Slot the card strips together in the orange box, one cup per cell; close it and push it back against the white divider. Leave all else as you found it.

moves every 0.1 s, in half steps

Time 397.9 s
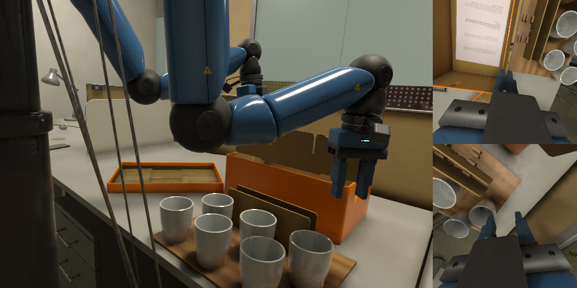C512 R570552378500600500600500504040e496514356 L534533457515598485432499427002e453504440

L550498594502498499500
L549500592
L547500588502498499500
L538498573
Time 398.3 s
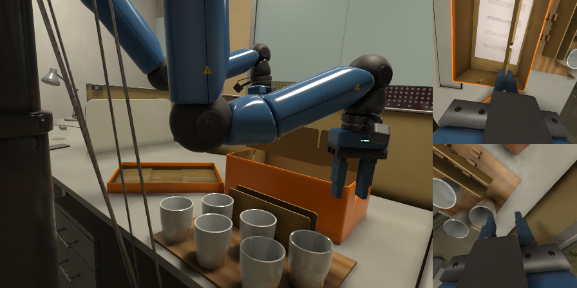C512 R570552378500600500600500504040e496514356 L544533477515598486432499426002e464495451

L528498553
L515500526
hold
hold
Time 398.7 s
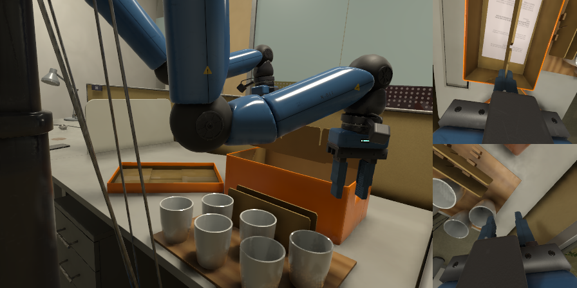C512 R570552378500600500600500504040e496514356 L547533482515598486432500426002e468490455

L499498498
L500502500
L499514503
L497526504
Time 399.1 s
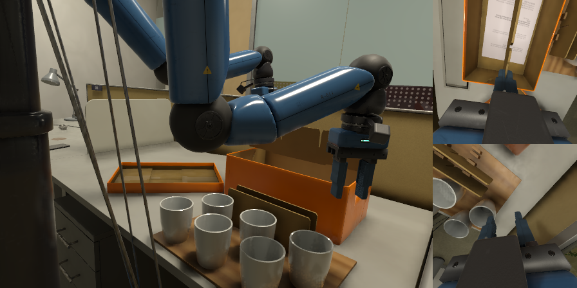C512 R570552378500600500600500504040e496514356 L547535482515598486432500426002e468491455

L497532504
L498536501
L500548500
L499564498
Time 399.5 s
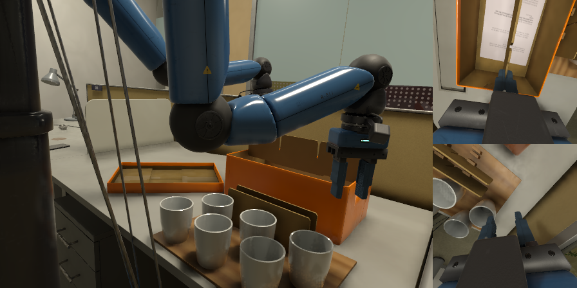C512 R570552378500600500600500504040e496514356 L547545483515598486432500426002e467491455

L499576498
L500580500
L501580502
L500578500
